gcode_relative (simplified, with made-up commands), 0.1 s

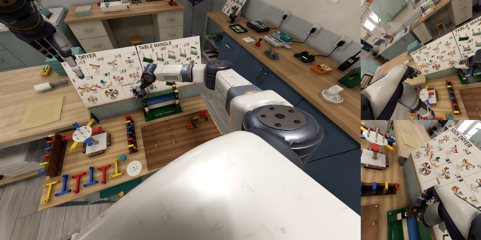R 683 -192 211, 0 -1 -100, 87 50 0, 21, tips 11 34 123, 24 69 126, 7 69 126, -10 41 66, -22 40 59. L 564 -7 568, 0 0 -100, -100 0 0, 96, tips 15 12 123, 21 -106 124, 4 -106 125, -13 -107 122, -28 -104 102. Base. Head -39 57. Camera 105 -45 782, 42 -34 -84, -63 -78 0

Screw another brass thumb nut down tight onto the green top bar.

T1 G91 G1 X-0.3 Y8.5 Z-0.4 A0.0 B0.0 C0.0 S29.2
T1 M100 (thumb) 0.1 -1.9 0.3
